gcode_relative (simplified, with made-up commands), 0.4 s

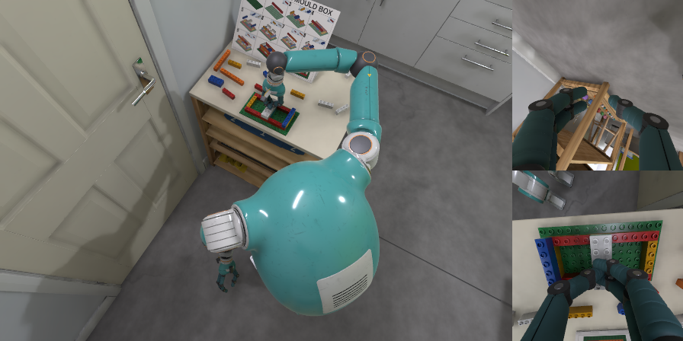R 495 -164 826, 0 0 -100, 86 51 0, 0, tips 0 1 143, 12 1 144, -12 -1 144. L 7 320 234, -68 31 -66, 1 -90 -43, 30, tips 0 24 146, 12 -23 147, -12 -23 147. Base. Camera -109 263 1828, 35 -21 -91, -48 -88 2

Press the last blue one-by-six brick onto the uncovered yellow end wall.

T1 G91 G1 X26.9 Y-15.9 Z11.6 A-0.1 B0.2 C-15.5 S26.6
T1 M100 (thumb) 0.0 -28.9 6.7
T1 M100 (index) 0.0 23.8 3.9
T1 M100 (middle) 0.0 25.7 3.6
T2 G91 G1 X0.0 Y0.0 Z0.0 A0.0 B0.0 C0.0 S30.0
